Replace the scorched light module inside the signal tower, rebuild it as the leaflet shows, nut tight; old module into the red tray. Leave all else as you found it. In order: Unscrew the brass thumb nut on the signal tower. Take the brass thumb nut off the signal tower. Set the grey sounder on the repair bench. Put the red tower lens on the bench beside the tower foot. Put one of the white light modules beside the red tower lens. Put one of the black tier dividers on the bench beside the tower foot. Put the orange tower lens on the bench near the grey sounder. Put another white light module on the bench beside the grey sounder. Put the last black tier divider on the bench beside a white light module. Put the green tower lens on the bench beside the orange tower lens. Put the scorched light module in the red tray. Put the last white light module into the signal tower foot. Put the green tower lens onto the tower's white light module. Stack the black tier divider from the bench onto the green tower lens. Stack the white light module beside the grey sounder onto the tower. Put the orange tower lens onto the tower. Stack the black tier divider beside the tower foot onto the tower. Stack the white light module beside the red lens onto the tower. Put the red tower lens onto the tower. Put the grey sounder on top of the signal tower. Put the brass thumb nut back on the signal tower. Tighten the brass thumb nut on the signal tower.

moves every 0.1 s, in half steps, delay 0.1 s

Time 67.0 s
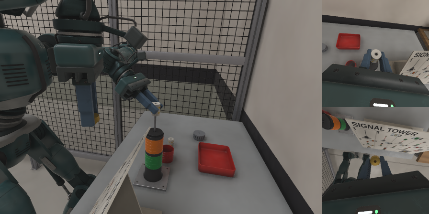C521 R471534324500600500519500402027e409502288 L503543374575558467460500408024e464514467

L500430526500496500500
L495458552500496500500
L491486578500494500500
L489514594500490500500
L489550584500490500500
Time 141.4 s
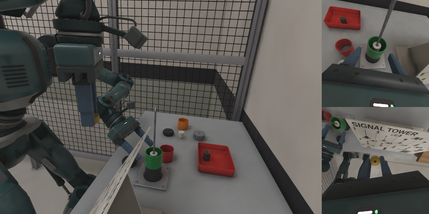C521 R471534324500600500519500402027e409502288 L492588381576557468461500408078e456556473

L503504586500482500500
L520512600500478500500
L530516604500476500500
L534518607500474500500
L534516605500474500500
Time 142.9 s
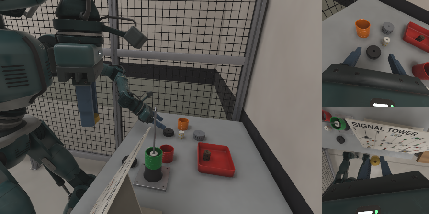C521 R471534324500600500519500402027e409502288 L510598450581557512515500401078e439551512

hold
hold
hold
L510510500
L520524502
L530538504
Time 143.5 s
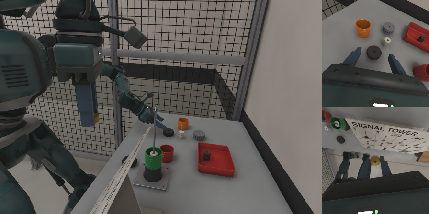C521 R471534324500600500519500402027e409502288 L512600450581557513515500401078e439551511

L532542504
L528538502
L518530502
L510516502
hold
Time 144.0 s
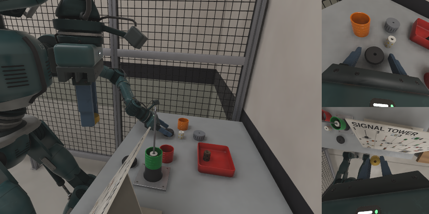C521 R471534324500600500519500402027e409502288 L518608451581557512515500401078e440555508

L500500500
L500500500500500500467
hold
hold
hold
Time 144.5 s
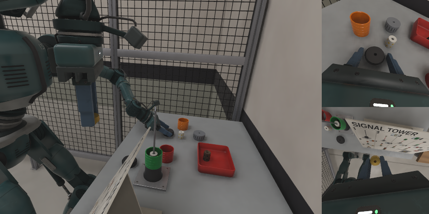C521 R471534324500600500519500402027e409502288 L518609451581557512515500401057e440555508

hold
hold
L500496500
L500478500
L500456500
L500428500e506464514
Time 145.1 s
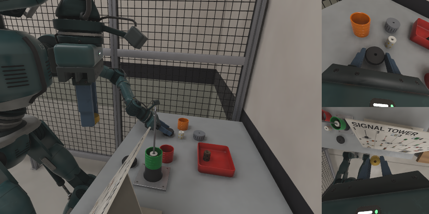C521 R471534324500600500519500402027e409502288 L518605451581557512515500401055e441553509

L500406498
L498396486500504500500
L495400468500510500500
L489406450500516500500
L485414434500520500500
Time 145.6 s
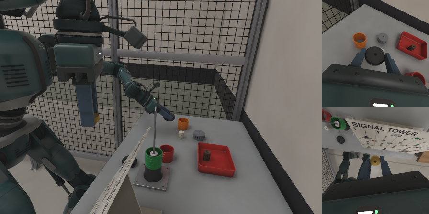C521 R471534324500600500519500402027e409502288 L517581447581557508510500401055e443543511

L483420422500524500500
L481426418500526500500
L479426416500526500500
L479428416500526500500
L479426414500528500500
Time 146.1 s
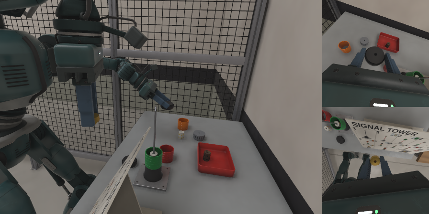C521 R471534324500600500519500402027e409502288 L512560425581558490488500401055e451537502

L479428416500526500500
L479428418500526500500
L479432422500524500500
L483444438498520500500
L489462456498514500500
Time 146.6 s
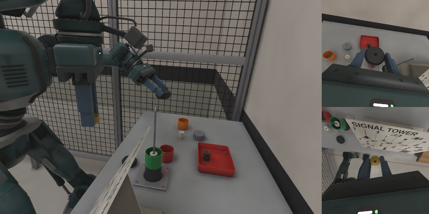C521 R471534324500600500519500402027e409502288 L506541403577558472465500406055e458529491

L496482478
hold
hold
L500500502
hold
hold
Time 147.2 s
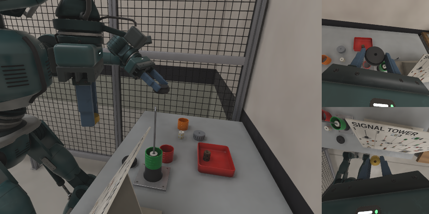C521 R471534324500600500519500402027e409502288 L505537399575557468461500408055e459528489

L496500480
L493500458
L491498430
L487500410
L487502410
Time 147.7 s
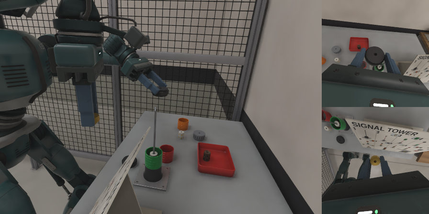C521 R471534324500600500519500402027e409502288 L503538386575558468461500408055e463527476

L489504422
L493516452
L496526482
L498530496500502500500
L498526500
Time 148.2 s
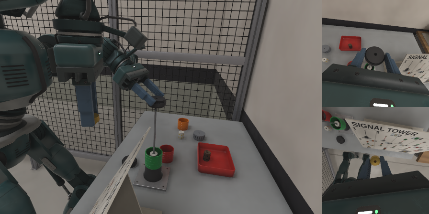C521 R471534324500600500519500402027e409502288 L502542375575557468461500408055e464528465

L500518500
L502508500
hold
hold
L500516500
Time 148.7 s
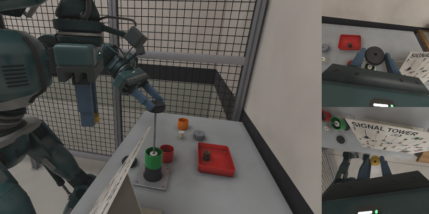C521 R471534324500600500519500402027e409502288 L502544375575558468461500408055e464530466

L500536500
L500562500
L500580500
L500590500
L500594500
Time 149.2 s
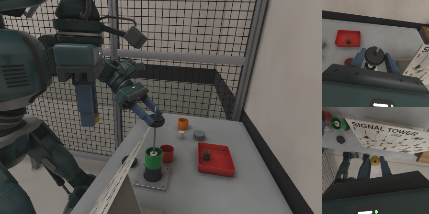C521 R471534324500600500519500402027e409502288 L502561375575558468461500408055e463538467

L500590500
L500584500
L498566500
L498546500
L500530500
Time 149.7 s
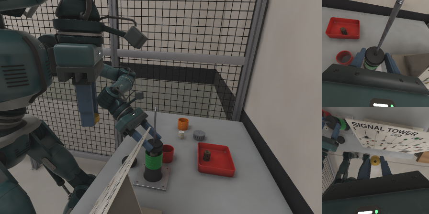C521 R471534324500600500519500402027e409502288 L502581375575557468461500408055e460548467

L500524500
L500514500
hold
L498504500
hold
L498504500500500502523
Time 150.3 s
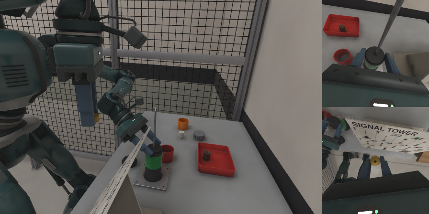C521 R471534324500600500519500402027e409502288 L502584375576557468461500408055e459549467

hold
hold
hold
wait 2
L498498502
L482492508
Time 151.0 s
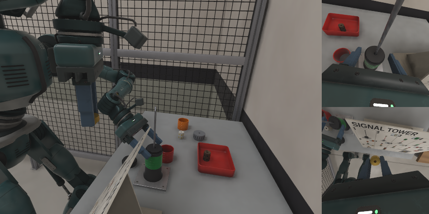C521 R471534324500600500519500402027e409502288 L502584375575558468461500408078e459550468

L464484515
L450476525
L447474535
L473488554500496500500
L509504572500494500468
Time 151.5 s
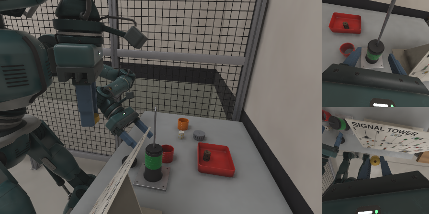C521 R471534324500600500519500402027e409502288 L491579381575558468461500408078e459549475

L537516585500492500500
L553522593500492500500
L559526595500490500500
L559526593500490500500
L559526593500490500500
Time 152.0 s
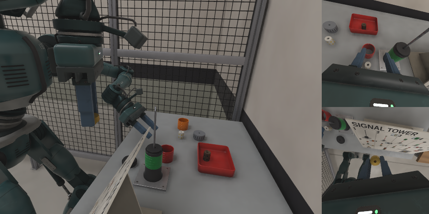C521 R471534324500600500519500402027e409502288 L502584405578557474468500405046e452547495

L559526595500490500500
L559526595500492500500
L557524593500492500500
L557524591500490500500
L555524587502490500500e482486530
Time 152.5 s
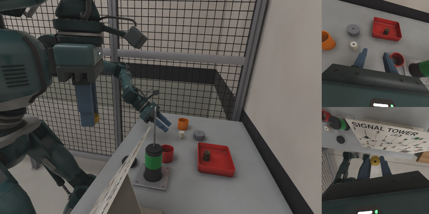C521 R471534324500600500519500402027e409502288 L518591430579557480476499403046e444544509

L543520571502494500500
L529512548500496500500
L514506526
L504502508
hold
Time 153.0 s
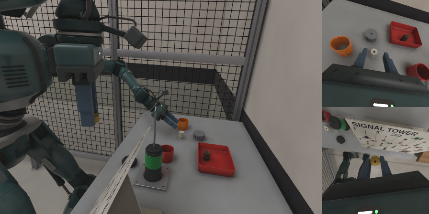C521 R471534324500600500519500402027e409503288 L527594443580558484480500402046e442543512

hold
hold
L512512498
L526528494
L532544493
L530552494
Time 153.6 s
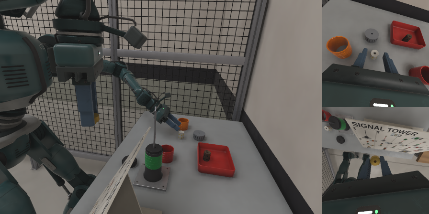C521 R471534324500600500519500402027e409503288 L531600443580558484481500402046e444545509

L524552496
L516540496
L508522498
hold
hold
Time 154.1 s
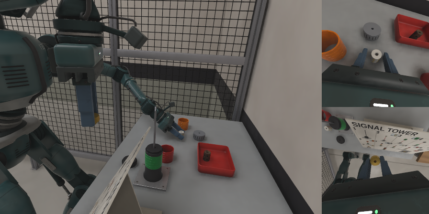C521 R471534324500600500519500402027e409503288 L535608442580558484481500402046e446550504

L500500500500500500467
hold
hold
hold
hold
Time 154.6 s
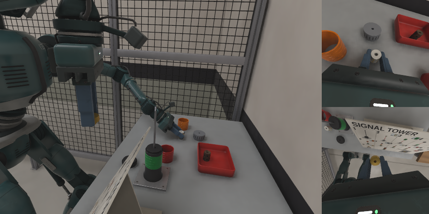C521 R471534324500600500519500402027e409503288 L535608442580558484481500402024e446550504

hold
L498496500
L500478500
L502454500
L502424500
L498404498
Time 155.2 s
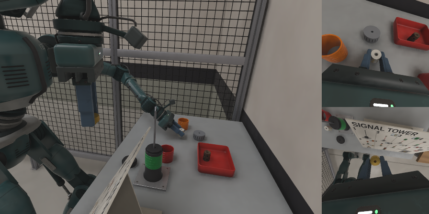C521 R471534324500600500519500402027e409503288 L535602442580558484481500402024e446545507

L492394484500502500500
L485398468500504500500
L477406450500506500500
L469416436500508500500
L463422425500510500500
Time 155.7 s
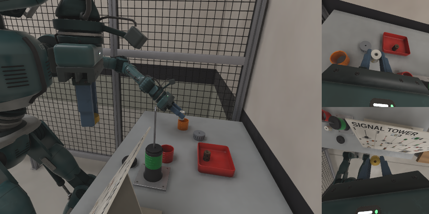C521 R471534324500600500519500402027e409503288 L531575434580557481477500403024e448535507

L461426421500510500500
L461428421500510500500e529466462
L461430421500510500500
L461428421500510500500
L461428421500510500500
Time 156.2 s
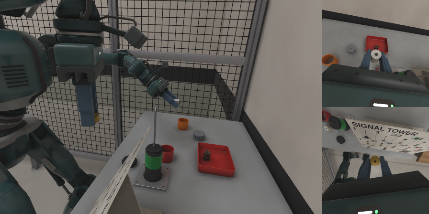C521 R471534324500600500519500402027e409502288 L520556413578557474468500405024e455527498

L461428421500510500500
L463434425500508500500
L471446440500506500500
L481462460500506500500
L490480480
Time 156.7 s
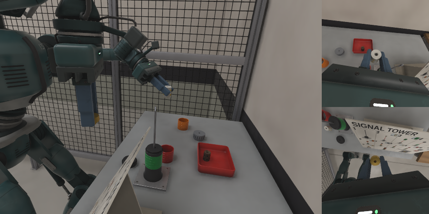C521 R471534324500600500519500402027e409502288 L511539395576557469462500408024e460519485

hold
hold
L500500500
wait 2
L494500484
L487500466
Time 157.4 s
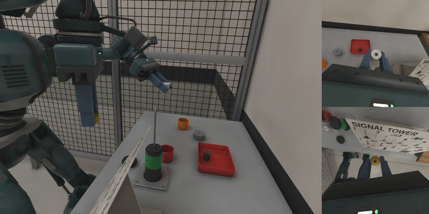C521 R471534324500600500519500402027e409502288 L510537393575557468460500408024e461519483

L479500442
L473500426
L473502430
L479508446
L488518468
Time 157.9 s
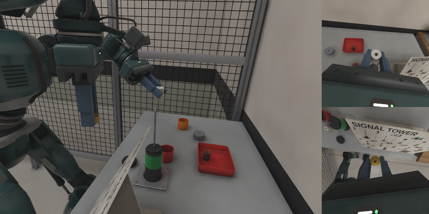C521 R471534324500600500519500402027e409502288 L504538377575557468461500408024e464518468

L496526488
L500528498
L498526500
L500518500
L502508500
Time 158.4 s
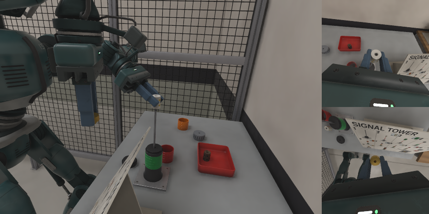C521 R471534324500600500519500402027e409502288 L503544374575557468460500408024e464521466

hold
hold
L500518500
L500542500
L500570500
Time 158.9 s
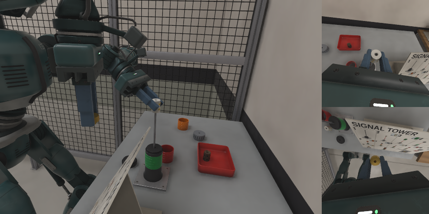C521 R471534324500600500519500402027e409502288 L503549374575557468460500408024e464523467

L500590500
L500600500
L500596500
L498578498
L498554500
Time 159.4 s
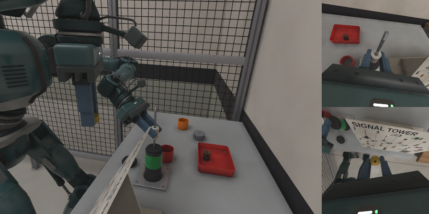C521 R471534324500600500519500402027e409502288 L503572374575557468461500408024e463536467

L498538500
L500528500
L500516500
hold
hold
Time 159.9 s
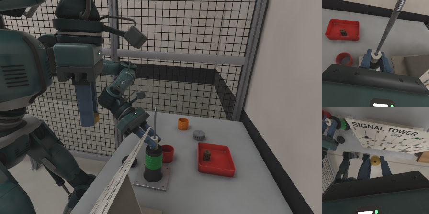C521 R471534324500600500519500402027e409502288 L503578374576557468461500408024e463539466

L498504500500500502522
hold
L500502500
hold
L498498502
L482492508
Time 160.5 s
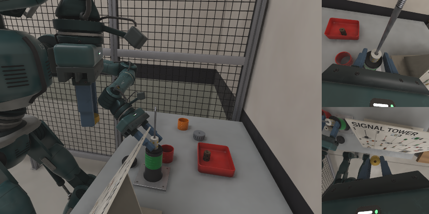C521 R471534324500600500519500402027e409502288 L503579374575558468461500408046e463539467

L464484515
L450476525
L447474535500498500500
L471486556500492500500
L501500576500488500500e491490558
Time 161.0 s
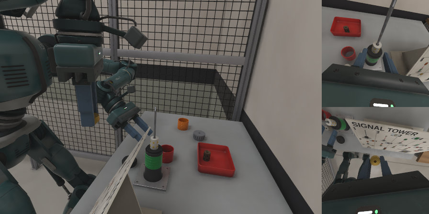C521 R471534324500600500519500402027e409502288 L492574380575557468461500408046e462538474

L529514592500484500500
L544518599500482500532
L548522601502482500500
L548522599502482500500
L548522601500482500500
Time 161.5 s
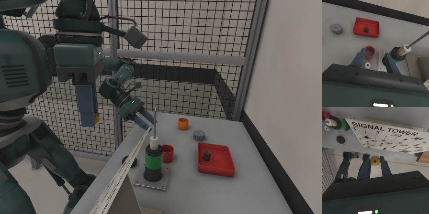C521 R471534324500600500519500402027e409502288 L501577405580557480476500403063e456537493

L548522601500482500500
L548522601500482500500
L548522601500482500500
L548522601500482500500
L548522601502482500500
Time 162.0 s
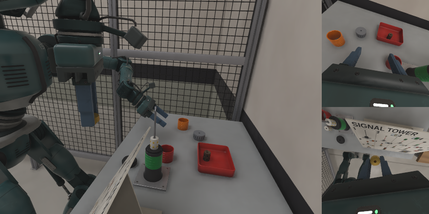C521 R471534324500600500519500402027e409502288 L514583432582557493492499400078e447537508

L548522601502482500500
L548520601500480500500
L546520599500480500500e482494522
L543520593500484500500e486490518
L535516577500486500500e490496512
